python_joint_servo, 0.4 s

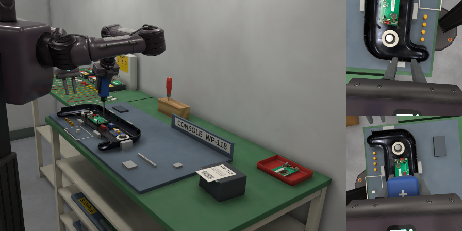R joints 110 65 -105 125 -63 5 99, 452 -160 200, 24 34 -91, 81 -59 0, 42. L joints 105 21 -117 83 -59 34 30, 506 43 131, -20 -28 -94, -81 58 0, 30. Torso joints 773. Base. Camera -1024 -943 664, 90 26 -34, 29 -95 4
right.servo_j([1.912, 1.126, -1.831, 2.186, -1.095, 0.090, 1.723])
right.gripper.move(0.042)
left.servo_j([1.829, 0.374, -2.047, 1.452, -1.033, 0.590, 0.527])
left.gripper.move(0.030)
torso.move(0.773)
base.move(0.000, 0.000, 0.000)

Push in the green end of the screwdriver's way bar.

right.servo_j([1.879, 1.126, -1.845, 2.180, -1.069, 0.060, 1.704])
right.gripper.move(0.032)
left.servo_j([1.828, 0.373, -2.047, 1.449, -1.033, 0.592, 0.526])
